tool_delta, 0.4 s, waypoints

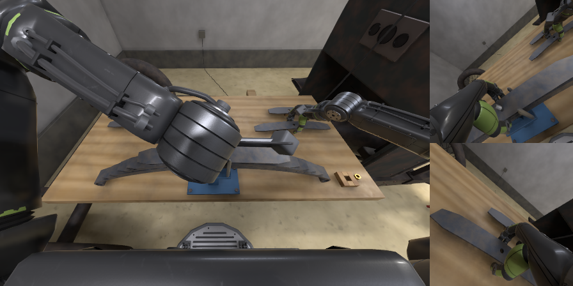R 343 450 447, -1 100 5, -4 -5 100, 46, tips 15 16 124, 23 78 126, 6 77 125, -10 40 66, -21 39 59. L -4 303 202, -2 100 4, 0 4 -100, 43, tips 14 -17 124, 24 -78 125, 6 -72 124, -10 -42 56, -22 -42 51. Base. Head 0 52. Camera 467, 0 79 61, 100 0 0

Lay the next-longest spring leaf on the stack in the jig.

R500500502500500499487t500506500i500491500m500492500r500500500l500500500 L500500502500500500522t500510499i500492500m500484500r500502506l500502505 B500500500
